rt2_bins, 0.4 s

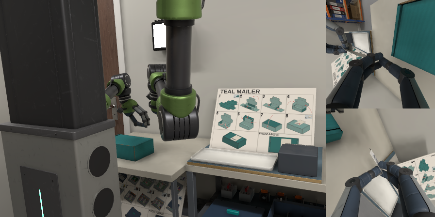R 514 49 182, 74 -4 -67, 60 -38 70, 0, tips 0 -7 144, 12 4 146, -12 4 146. L 527 199 142, -1 -74 -67, 12 67 -74, 0, tips 0 5 145, 12 -3 146, -12 -3 146. Base. Camera -519 -525 418, 85 50 -16, 50 -86 -6

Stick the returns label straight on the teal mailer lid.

0 128 130 128 127 128 128 255 128 128 128 128 128 128 128 128 128 128 130 128 128 128 128 255 128 128 128 128 128 128 128 128 128 113 207 122
